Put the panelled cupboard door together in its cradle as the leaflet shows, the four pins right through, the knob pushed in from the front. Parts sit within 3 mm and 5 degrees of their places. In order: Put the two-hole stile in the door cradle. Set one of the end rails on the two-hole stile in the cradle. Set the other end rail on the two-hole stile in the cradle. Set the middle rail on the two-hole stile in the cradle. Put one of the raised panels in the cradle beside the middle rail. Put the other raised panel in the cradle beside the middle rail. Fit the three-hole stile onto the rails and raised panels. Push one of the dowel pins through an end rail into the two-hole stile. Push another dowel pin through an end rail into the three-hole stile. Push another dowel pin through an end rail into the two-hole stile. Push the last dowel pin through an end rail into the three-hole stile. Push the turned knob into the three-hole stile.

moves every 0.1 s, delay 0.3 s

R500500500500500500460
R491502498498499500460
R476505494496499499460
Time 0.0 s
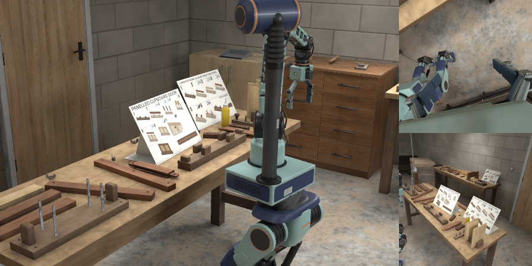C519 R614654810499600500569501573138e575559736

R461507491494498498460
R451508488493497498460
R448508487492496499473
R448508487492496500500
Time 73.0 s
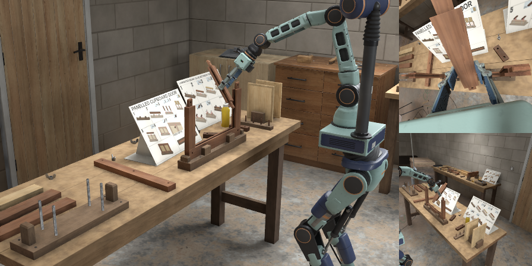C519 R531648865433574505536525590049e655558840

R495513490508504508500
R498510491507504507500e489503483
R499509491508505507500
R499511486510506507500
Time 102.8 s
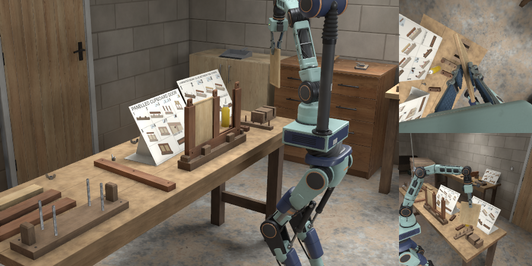C519 R608618974498598519600500509017e621562874

R503478480502518500500
R502478480502519500500
R501478479502519500500
R502478480502518500500
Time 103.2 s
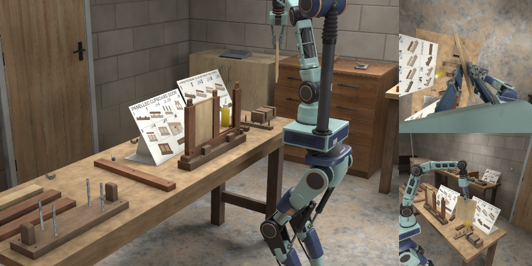C519 R609609965505598520598499481017e622559866

R503479482502517500500
R502483485502514500500
R501488489502510499500
R500493494501505500500
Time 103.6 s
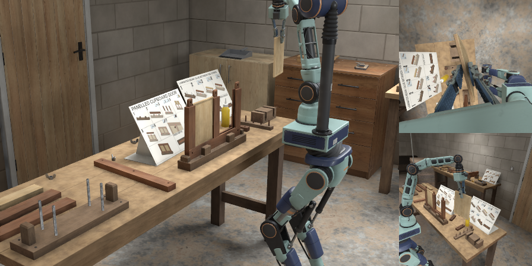C519 R610599957512597521589499454017e624558860

hold
hold
hold
hold
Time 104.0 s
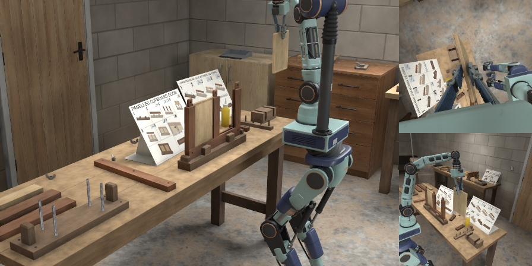C519 R611595953515597522582500443017e625557859

hold
R500499499
hold
hold
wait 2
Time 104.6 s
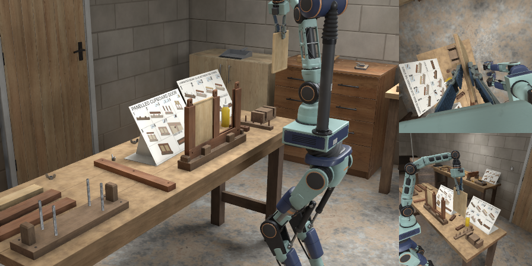C519 R611595953514597521582500443017e625557859

B499502500
B499506500
B500509500
B500512500
B500515500
R500499499 B500517500
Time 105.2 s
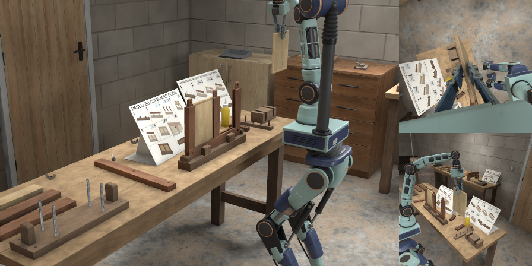C519 R610595951514597521582500443017e624557857

B500520500
B500523500
B500525500
B500527500
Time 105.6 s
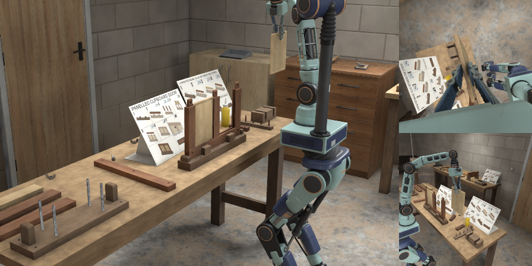C519 R606595946514597521583500444017e620557851

B500529499
B500531499
B499533500
B499534500
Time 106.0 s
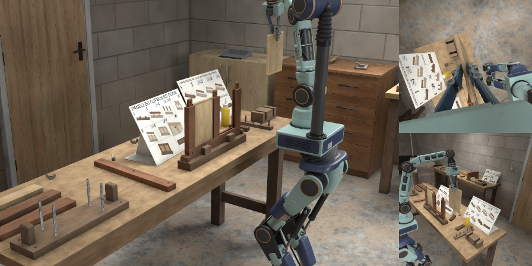C519 R600595937514597521583500444017e613557841

B500535500
B500537500
B500538500
B500538500
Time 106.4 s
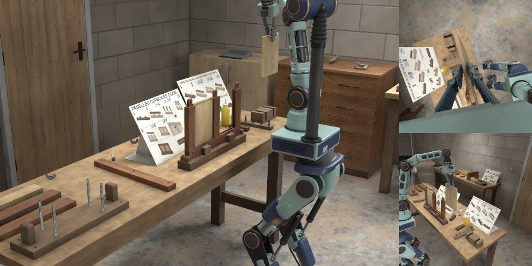C519 R592595924514597521582500443017e605557829

B500539500
B500539499
B499540499
B499539500
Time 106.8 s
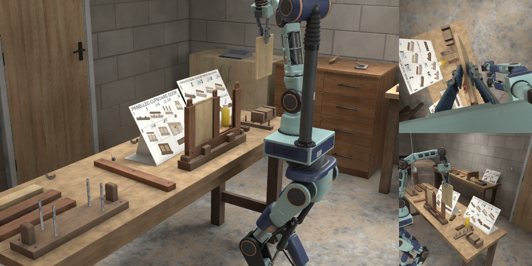C519 R582595911514597521582500443017e596557815

R500499499 B500539500
B500538500
B500537500
B500536500
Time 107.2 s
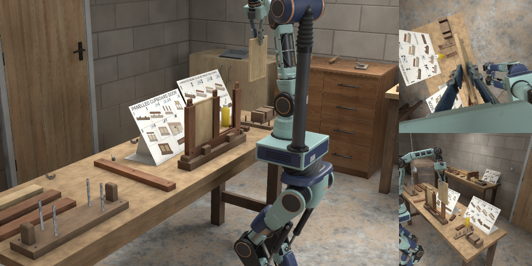C519 R573595896514597521582500443017e586557800

B500534499
B499533499
B499531500
B500530500
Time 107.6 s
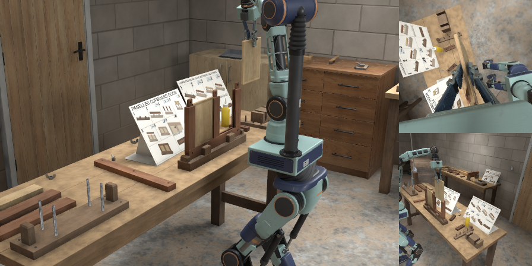C519 R563595883515597521582500443017e577557787

B500528500
B500526500
B500523500
B500520500
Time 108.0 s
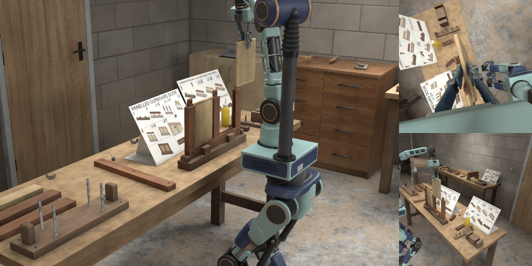C519 R556595872515597521582500443017e569557776

B500518500
B500515500
B500512500
B500509500
